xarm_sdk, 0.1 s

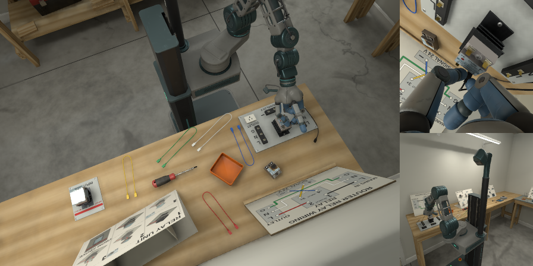R 211 -438 959, -12 -68 -73, 98 -18 1, 3, tips 0 -12 159, -24 0 96, 0 11 155, -126 0 136. Base. Camera -241 -755 1996, 8 38 -92, 92 -37 -7
arm.set_servo_cartesian([210.6, -437.5, 959.1, 179.6, 43.4, 79.4])
arm.set_gripper_position(17)
arm.move_thumb(0.0, -11.6, 159.1)
arm.move_index(-24.1, 0.0, 95.9)
arm.move_middle(0.0, 10.6, 155.4)
arm.move_ring(-126.2, 0.0, 135.8)
base.move(0.0, 0.0, 0.0)

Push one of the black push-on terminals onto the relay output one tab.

arm.set_servo_cartesian([210.6, -437.4, 959.6, 179.6, 43.5, 79.4])
arm.set_gripper_position(0)
arm.move_thumb(0.0, 3.0, 150.1)
arm.move_index(-24.4, 0.0, 95.8)
arm.move_middle(0.0, -0.9, 149.3)
arm.move_ring(-126.5, 0.0, 135.0)
